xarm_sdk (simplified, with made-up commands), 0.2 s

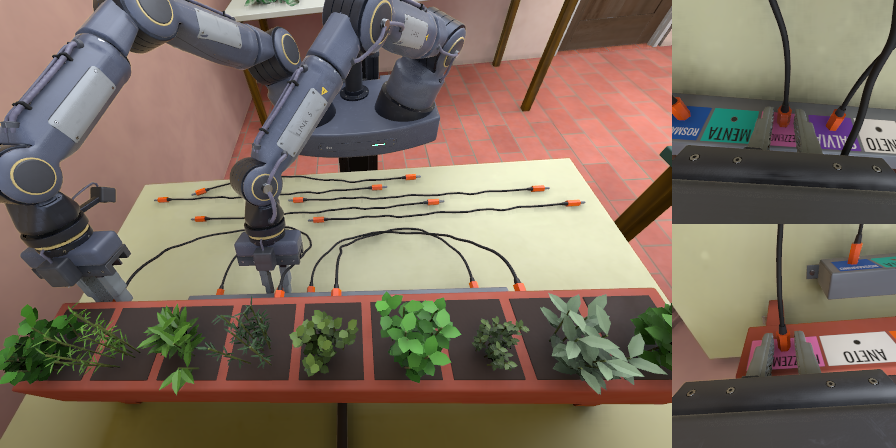R 669 -403 161, 26 0 -96, -1 100 0, 24. L 607 -167 50, 41 -1 -91, 2 100 0, 24. Base. Camera 869 2 583, -61 -9 -78, -1 99 -10
right.set_servo_cartesian([668.5, -403.0, 161.4, 179.9, 15.4, -179.6])
right.set_gripper_position(184)
left.set_servo_cartesian([607.0, -167.2, 50.3, -179.8, 24.0, 179.1])
left.set_gripper_position(184)
base.move(0.0, 0.0, 0.0)

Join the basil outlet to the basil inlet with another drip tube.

right.set_servo_cartesian([657.7, -403.3, 171.1, 180.4, 15.5, -181.0])
left.set_servo_cartesian([592.9, -167.9, 73.3, -179.9, 23.9, 180.6])
